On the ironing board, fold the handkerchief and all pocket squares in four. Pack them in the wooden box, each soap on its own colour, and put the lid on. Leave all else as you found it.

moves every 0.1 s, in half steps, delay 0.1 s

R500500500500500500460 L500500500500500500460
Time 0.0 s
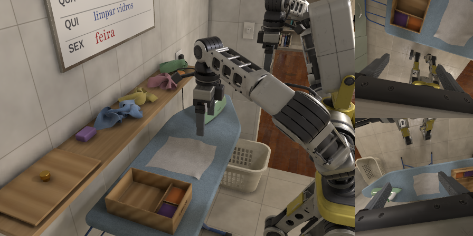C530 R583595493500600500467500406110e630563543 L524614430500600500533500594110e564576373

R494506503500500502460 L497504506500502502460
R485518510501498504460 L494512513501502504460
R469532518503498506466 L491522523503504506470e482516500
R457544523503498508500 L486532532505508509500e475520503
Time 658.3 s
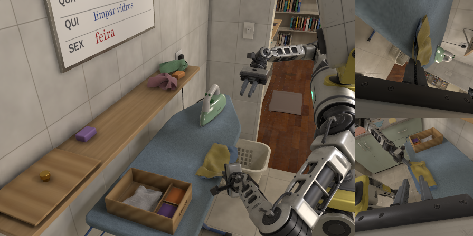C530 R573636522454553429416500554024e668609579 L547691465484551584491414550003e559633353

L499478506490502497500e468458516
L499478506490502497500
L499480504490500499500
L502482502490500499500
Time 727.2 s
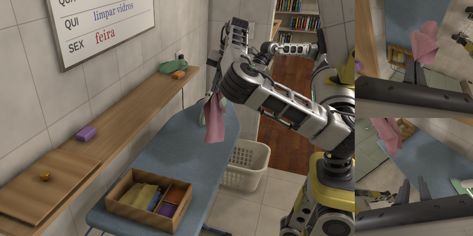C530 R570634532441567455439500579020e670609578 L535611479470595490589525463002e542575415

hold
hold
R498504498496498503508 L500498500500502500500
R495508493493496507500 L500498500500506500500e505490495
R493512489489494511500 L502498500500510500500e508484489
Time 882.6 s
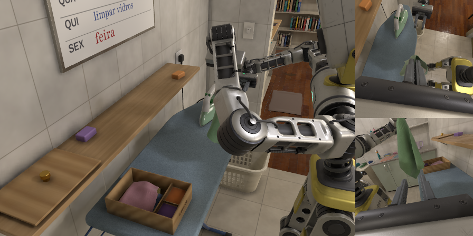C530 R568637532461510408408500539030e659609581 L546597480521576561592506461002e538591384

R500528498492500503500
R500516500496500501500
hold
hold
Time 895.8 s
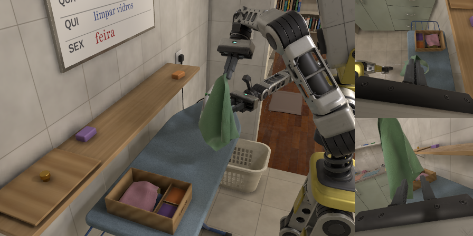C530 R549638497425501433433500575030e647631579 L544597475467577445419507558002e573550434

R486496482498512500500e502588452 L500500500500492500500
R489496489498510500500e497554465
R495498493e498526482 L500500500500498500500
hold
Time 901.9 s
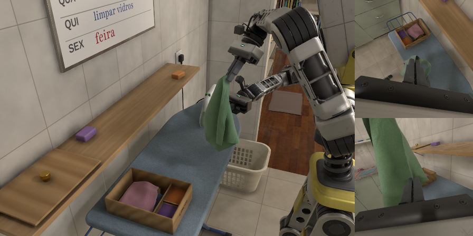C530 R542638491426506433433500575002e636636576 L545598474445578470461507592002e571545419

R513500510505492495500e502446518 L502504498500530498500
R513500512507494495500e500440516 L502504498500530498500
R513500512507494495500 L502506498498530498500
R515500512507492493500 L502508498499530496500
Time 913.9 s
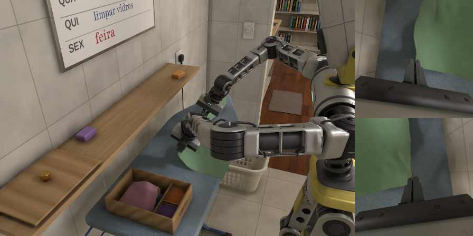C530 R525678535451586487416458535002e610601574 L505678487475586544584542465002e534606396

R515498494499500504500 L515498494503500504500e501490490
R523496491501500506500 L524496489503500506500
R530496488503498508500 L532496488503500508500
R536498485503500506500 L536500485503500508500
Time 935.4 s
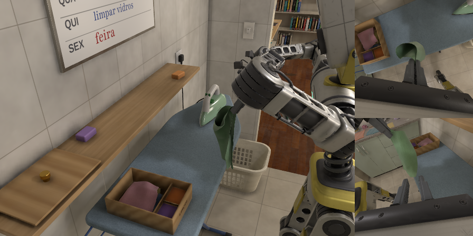C530 R569633521451551429418500557024e666608580 L552627472459589522578521559002e546567394

hold
hold
hold
hold
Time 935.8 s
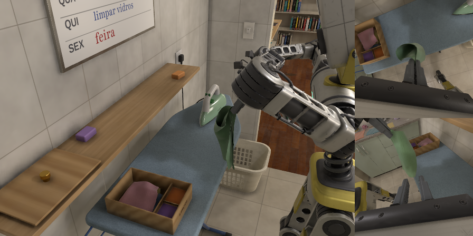C530 R569633521451551429418500557024e666608580 L552627472459589522578521559002e546567394

hold
hold
hold
hold
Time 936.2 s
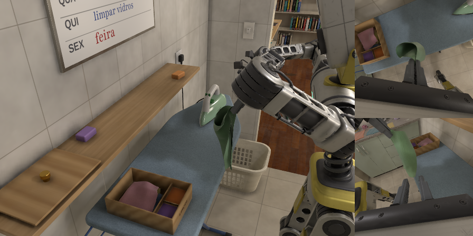C530 R569633521451551429418500557024e666608580 L552627472459589522578521559002e546567394

hold
hold
hold
hold
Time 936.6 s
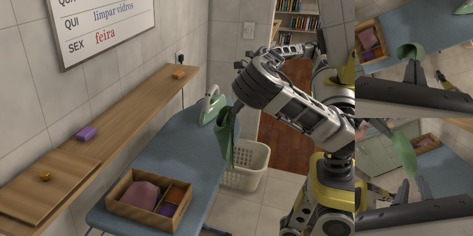C530 R569633521451551429418500557024e666608580 L552627472459589522578521559002e546567394

hold
hold
hold
hold
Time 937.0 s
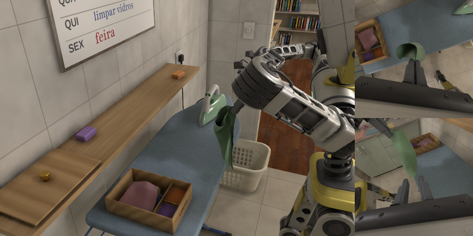C530 R569633521451551429418500557024e666608580 L552627472459589522578521559002e546567394

hold
hold
hold
hold
hold
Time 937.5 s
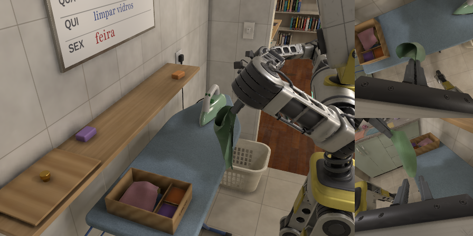C530 R569633521451551429418500557024e666608580 L552627472459589522578521559002e546567394

hold
hold
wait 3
L500500500500506500500
L500500500498512498500
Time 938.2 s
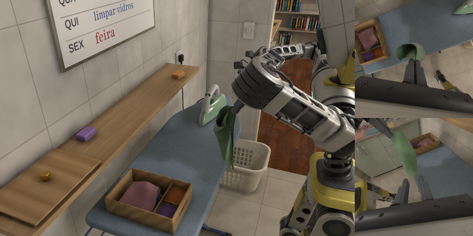C530 R569633521451551429418500557024e666608580 L552627472459589522578521559002e546567394

L500500500498518498500
L498498500496522497500
L500498500496528497500
L500500502496530497500
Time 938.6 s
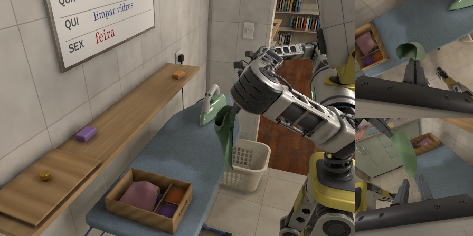C530 R569633521451551429418500557024e666608580 L552627472464590525585521548002e546570391

L500500500496530497500
L500498500496530497500
L500500500496530497500e498512486
L500500502496530497500
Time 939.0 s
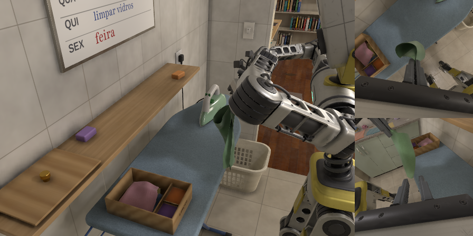C530 R569633521451551429418500557024e666608580 L552627472472591530594520527002e544574387

L500500502494530497500
L500500500494530497500
L498498500496530499500
L498498500496528499500
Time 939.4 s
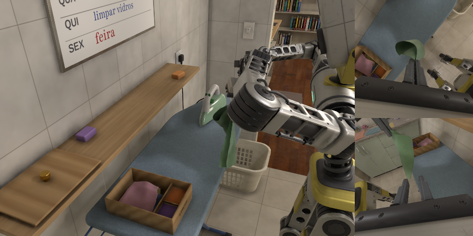C530 R569633521451551429418500557024e666608580 L552627472481593532598519504002e543577385

L500500500496530499500
L500500500494530499500
L498500500494530501500
L500500502496530501500e498504502
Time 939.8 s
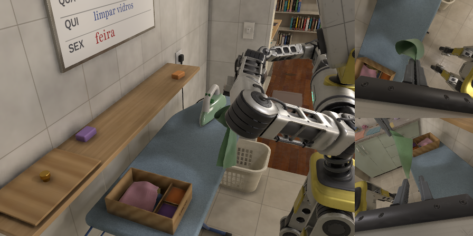C530 R569633521451551429418500557024e666608580 L552626472489594532597518482002e542580384

L500500500496530499500
L500498500494530499500
L500500500496530501500
L500500500496530503500
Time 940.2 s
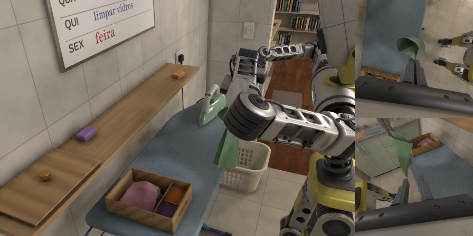C530 R569633521451551429418500557024e666607580 L551626472496595531590517459002e541581384

L498500500496530503500
L500498502496530501500
L500500502496530501500
L498500500496530503500
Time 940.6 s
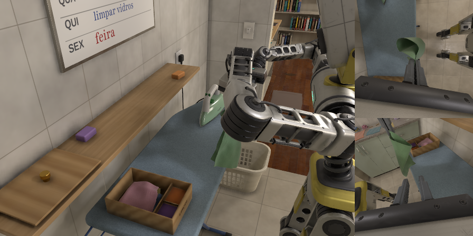C530 R569633521451551429418500557024e666607580 L551626472501596528578517439002e540583386

L500500500496530503500
L500498500496528503500e499498510
L500500500496528501500
L500500500496530503500
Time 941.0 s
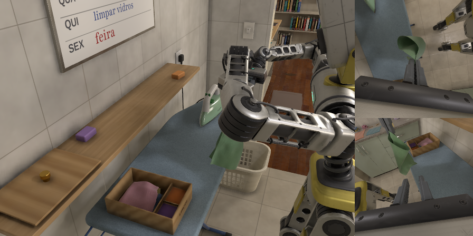C530 R569633521451551429418500557024e666608580 L551626472505597524562516423002e539584388

L498498500497530504500
L500498500497530504500
L500500500497530504500
L500500500497530504500
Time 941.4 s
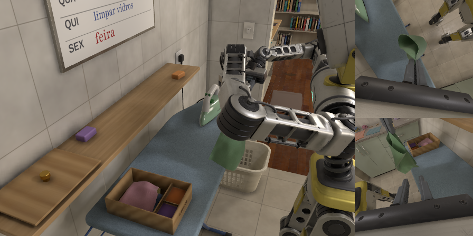C530 R569633521451551429418500557024e666608580 L551626472507598521545515412002e538585390

L498500500497530506500e499498508
L500500500497530506500
L500498500497528504500
L500498502497524504500
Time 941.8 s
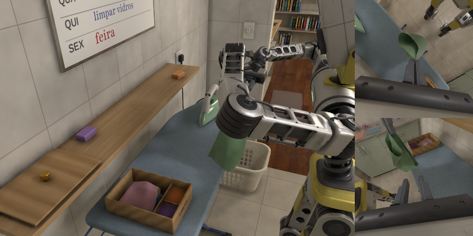C530 R569633521451551429418500557024e666608580 L551626472508598516520515403002e538585393

L500500502500518502500
L500500500500514502500
hold
hold
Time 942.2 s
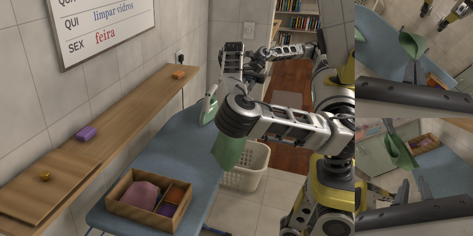C530 R569633521451551429418500557024e666608580 L551626472509599514505514401002e538586394

hold
hold
hold
hold
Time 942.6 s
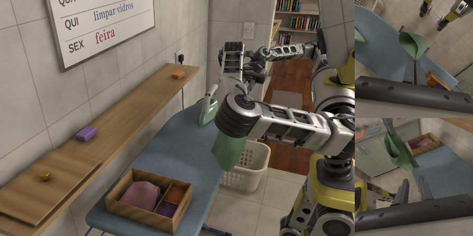C530 R569633521451551429418500557024e666608580 L551626472508599514504514401002e538586394

hold
hold
hold
hold
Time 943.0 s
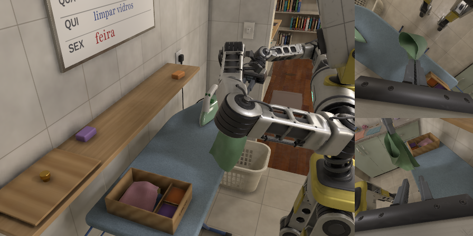C530 R569633521451551429418500557024e666608580 L551626472508599514504514401002e538586394

hold
hold
hold
hold
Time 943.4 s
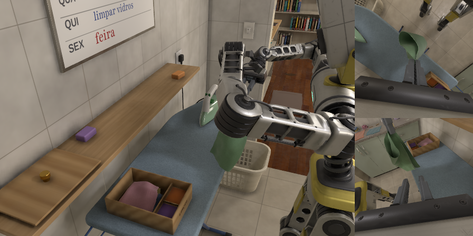C530 R569633521451551429418500557024e666608580 L551626472508599514504514401002e538586394

hold
hold
hold
hold
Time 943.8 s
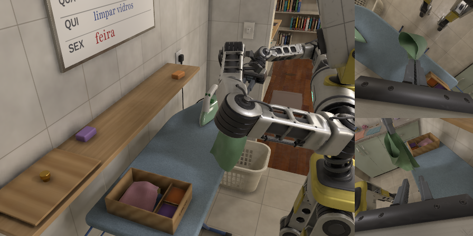C530 R569633521451551429418500557024e666608580 L551626472508599514504514401002e538586394

R499500494500496500526
R498498486498494500500
R497498475498490502500
R496498467498486502500
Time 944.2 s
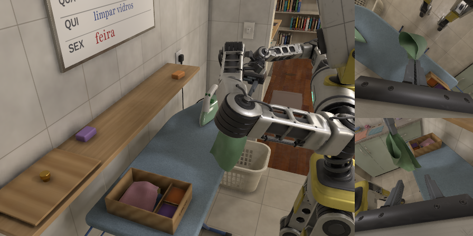C530 R569633519453550427416500555050e664607580 L551626472508599514504514401002e538586394

R497498463496484501500
R495496461496484501500e463484505
R495496459496484501500e461484505
R497498459498484502500e457484502
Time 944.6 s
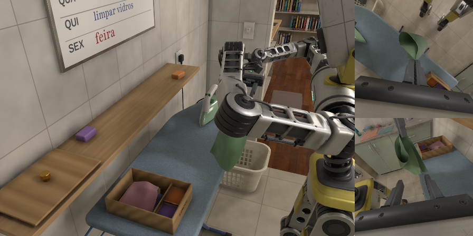C530 R568632511461547421410500544050e657605582 L551625472508599514504514401002e538586394

R497498459498484502500
R497496459496484501500
R497496463496484501500 L500500500
R496496467498486502500
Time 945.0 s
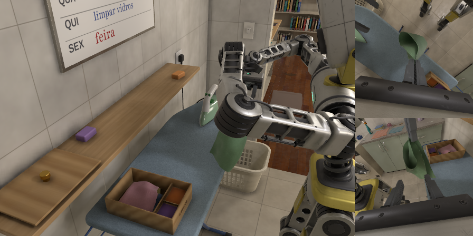C530 R567632502471545416405500533050e647602582 L551626472508599514504514401002e538586394

R497498473498490502500
R498500482498492500500
R499500492
hold
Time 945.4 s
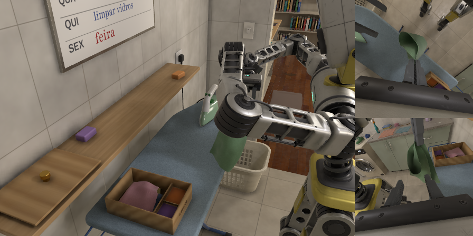C530 R566631497478544413403500525050e640601582 L551626472508599514504514401002e538586394

hold
R499502496
R495504491
R492506485
R488510480
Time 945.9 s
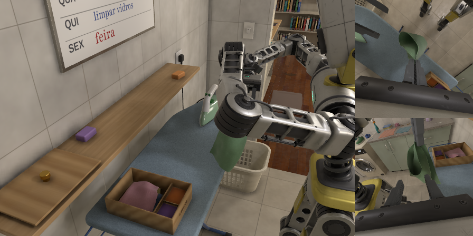C530 R566632496477544413403500525050e639601582 L551626472508599514504514401002e538586394

R489512476
R489512476
R491512475
R491512475
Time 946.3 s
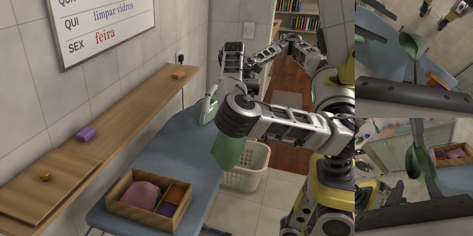C530 R564634492478544413403500525050e633601581 L551626472508599514504514401002e538586394

R493512475e473494492
R495512477e478494495
R496510483e481498493 L500500500
R498506488
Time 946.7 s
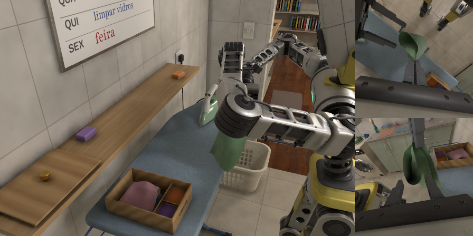C530 R562637486477544413403500525050e628600580 L551626472508599514504514401002e538586394

R499502494
hold
hold
R500500500500500500494
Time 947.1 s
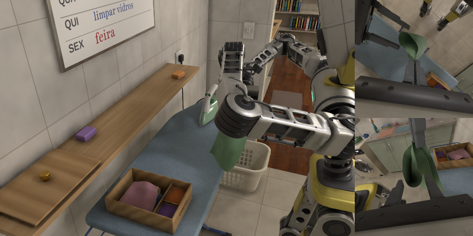C530 R561638484477544413403500525050e626600580 L551626472508599514504514401002e538586394

hold
R500500500500500500494
hold
R500500500500500500494
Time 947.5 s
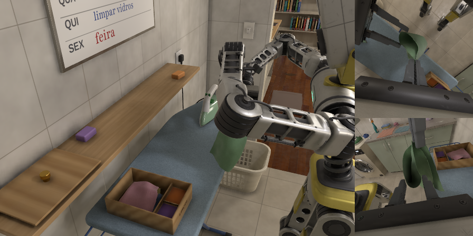C530 R561638484477544413403500525038e626600580 L551626472508599514504514401002e538586394

hold
R500500500500500500494
hold
R500500500500500500494
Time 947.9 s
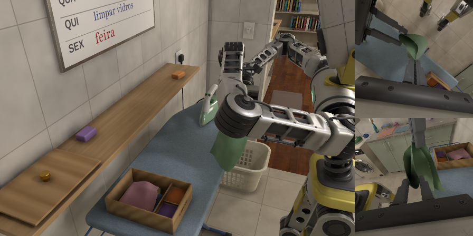C530 R561638484477544413403500525026e626600580 L551626472508599514504514401002e538586394

hold
R500500500500500500494
hold
R500500500500500500495
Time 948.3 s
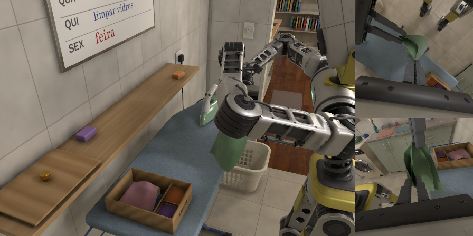C530 R561638484477544413403500525014e626600580 L551626472508599514504514401002e538586394

hold
R500500500500500500497
hold
R500500500500500500497
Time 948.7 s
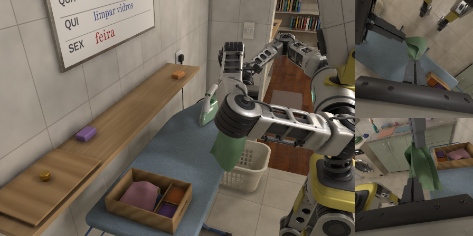C530 R561638484477544413403500525002e626600580 L551626472508599514504514401002e538586394

hold
hold
R500500500500500500504
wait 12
R500500502502500500500 L500500500500498498500
R502500502504502501500 L502502500501492496500
R501498504508502499500 L502502498501486494500
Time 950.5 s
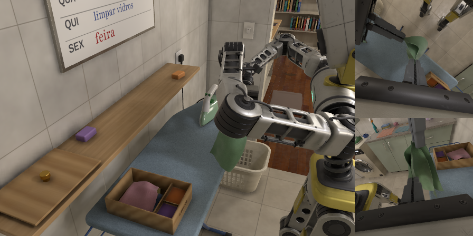C530 R561638484477544413403500525002e626599580 L551626472509599514505514401002e538586394

R501498504510504497500 L504502499501482492500
R503498504511504495500 L504504499501478490500
R503498504513504496500 L504506499501476490500e502498488
R503498504512502498500 L504504499501476490500
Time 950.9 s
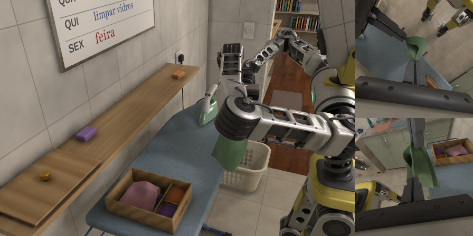C530 R562637485476550417404500528002e627595579 L552626472512598516519514403002e537587393

R503496504512502498500 L506504499501476490500
R503496506513502496500 L506506499502474488500
R503496506513504496500 L504506499503474490500
R503496504513504496500 L504504501505476491500
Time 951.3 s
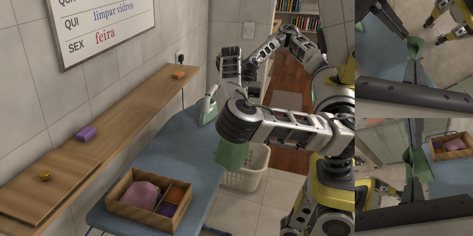C530 R563637486476559423405500530002e626589578 L553628472517597520538512408002e538588390

R503498504513502496500 L504504499505476491500
R503498506513502496500 L504506499505476491500
R501496506513502496500 L504506499505476493500
R503494504513502496500 L506506501505476493500
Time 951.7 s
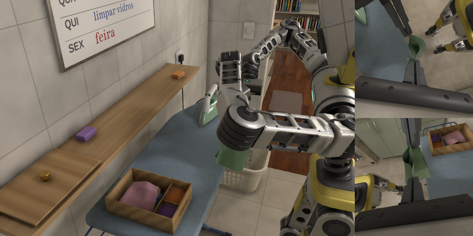C530 R563636487476566428405500532002e626583576 L554628472519595526553512416002e538590386

R501496506513502496500 L504506501507476493500e507500479
R503496506515502496500 L504506499507476493500
R503496504514502498500 L504504499507476493500
R503496504516504500500 L504504499507476493500
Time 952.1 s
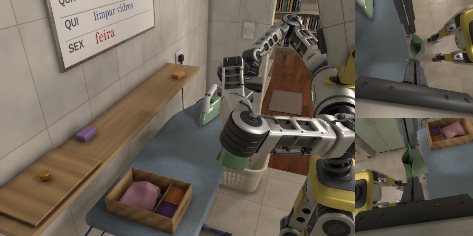C530 R564635489478574437406500533002e626577573 L555630471518592535570512430002e539590381

R501496504516504500500e501460478 L504506499507476493500
R501496504516504502500 L504506499509476493500
R501496504518504502500 L504506499509476493500
R503496504516504502500 L504504499507476493500
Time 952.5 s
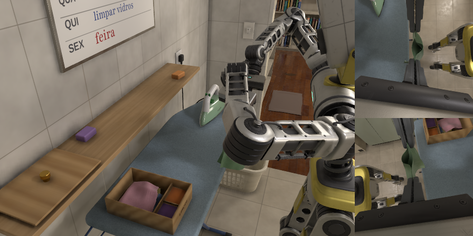C530 R564634490476581447407496536002e626570569 L556631471516589543582512445002e541592376

R503496504514504502500 L504504501507478495500
R501496504512504502500 L504504501506484497500
R502498502510504501500e499488492 L502504498504490497500
hold
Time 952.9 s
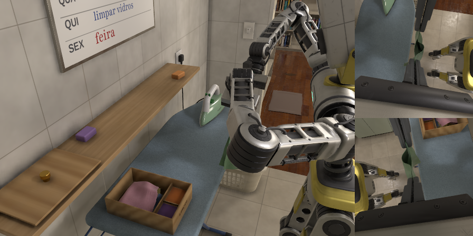C530 R565633491473586457408490538002e626563565 L557632471512586550590511459002e542593372

R500500502
hold
hold
hold
